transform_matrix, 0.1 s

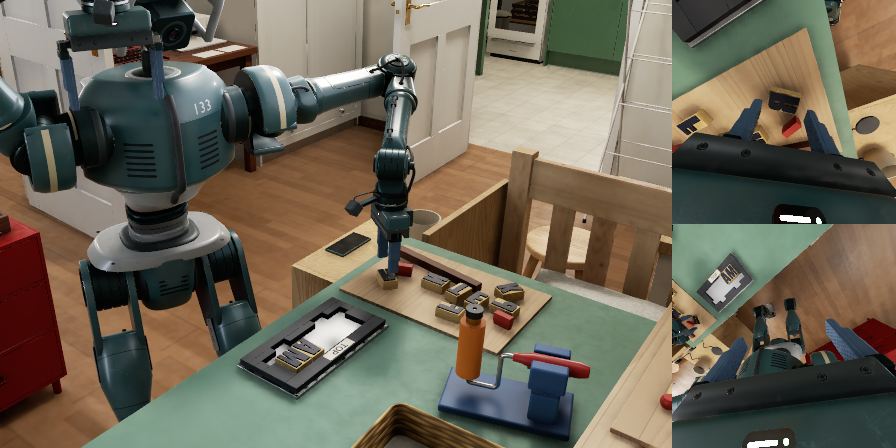R 318 -126 1328, 0 0 -100, 0 -100 0, 110. L 275 384 905, 2 -1 -100, -97 24 -2, 60. Base. Camera 1369 -326 1627, -79 42 -44, 47 88 1
right matrix: 1.000 0.000 0.000 0.318 0.000 -1.000 0.001 -0.126 0.000 -0.001 -1.000 1.328; gripper: 0.110
left matrix: -0.238 -0.971 0.017 0.275 -0.971 0.238 -0.009 0.384 0.004 -0.019 -1.000 0.905; gripper: 0.060
base: 0.000 0.000 0.000

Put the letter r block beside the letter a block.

left matrix: -0.236 -0.972 0.017 0.275 -0.972 0.236 -0.008 0.383 0.004 -0.019 -1.000 0.904
